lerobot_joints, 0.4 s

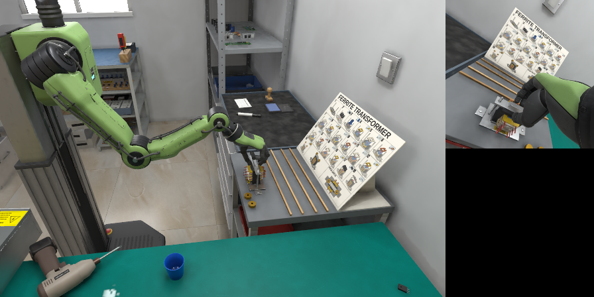R joints 29 5 87 -72 6, 658 -207 940, 13 -2 -99, 98 -12 13, 22, tips 15 28 124, 23 64 125, 7 65 125, -10 39 66. Torso joints 757. Base. Camera 426 -993 1519, 12 83 -54, 99 -15 -1
{"j1.pos": 29.5, "j2.pos": 5.3, "j3.pos": 87.1, "j4.pos": -72.5, "j5.pos": 6.4, "grip.pos": 22, "thumb_x.pos": 14.7, "thumb_y.pos": 28.2, "thumb_z.pos": 124.1, "index_x.pos": 23.3, "index_y.pos": 64.3, "index_z.pos": 125.5, "middle_x.pos": 6.9, "middle_y.pos": 65.1, "middle_z.pos": 125.4, "ring_x.pos": -9.8, "ring_y.pos": 38.8, "ring_z.pos": 65.7, "t1.pos": 757.0, "forward.pos": 0.0, "left.pos": 0.0, "turn_left.pos": 0.0}

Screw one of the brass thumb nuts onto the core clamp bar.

{"j1.pos": 31.0, "j2.pos": 5.9, "j3.pos": 88.6, "j4.pos": -76.3, "j5.pos": 7.2, "grip.pos": 21, "thumb_x.pos": 15.1, "thumb_y.pos": 28.6, "thumb_z.pos": 124.1, "index_x.pos": 22.9, "index_y.pos": 64.2, "index_z.pos": 125.5, "middle_x.pos": 6.4, "middle_y.pos": 64.7, "middle_z.pos": 125.3, "ring_x.pos": -9.8, "ring_y.pos": 39.4, "ring_z.pos": 65.8, "t1.pos": 757.0, "forward.pos": 0.0, "left.pos": 0.0, "turn_left.pos": 0.0}
